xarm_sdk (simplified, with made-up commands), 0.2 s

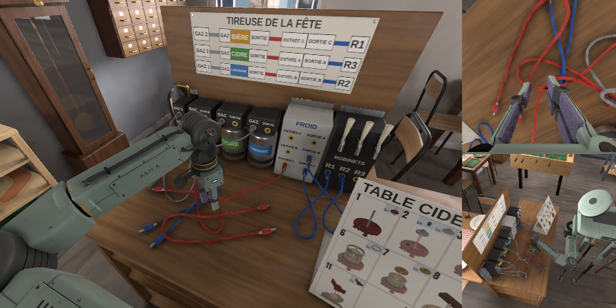R 556 227 88, 4 -3 -100, 56 83 -1, 30. Base. Camera 235 33 562, 72 30 -63, 38 -92 0
arm.set_servo_cartesian([556.5, 227.5, 88.2, -179.7, 2.7, 145.7])
arm.set_gripper_position(210)
base.move(0.0, 0.0, 0.0)

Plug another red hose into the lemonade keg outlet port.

arm.set_servo_cartesian([591.9, 172.9, 86.2, -179.7, 5.6, 140.2])
